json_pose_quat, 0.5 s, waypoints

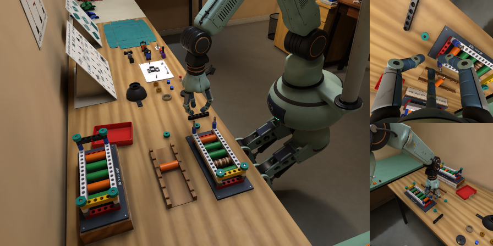R 434 101 121, 0 0 -100, -8 100 0, 32, tips 0 -24 147, 21 12 147, -21 12 147. Base. Camera 647 838 683, -17 -75 -64, -97 25 -3
{"arm": {"position": [0.434, 0.101, 0.121], "rotation": [0.000, 0.038, -0.999, 0.002], "gripper": 0.032, "thumb": [0.000, -0.024, 0.147], "index": [0.021, 0.012, 0.147], "middle": [-0.021, 0.012, 0.147]}, "base": [0.000, 0.000, 0.000]}

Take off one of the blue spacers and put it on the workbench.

{"arm": {"position": [0.453, 0.146, 0.110], "rotation": [0.000, 0.039, -0.999, -0.001], "thumb": [0.000, -0.025, 0.147]}}
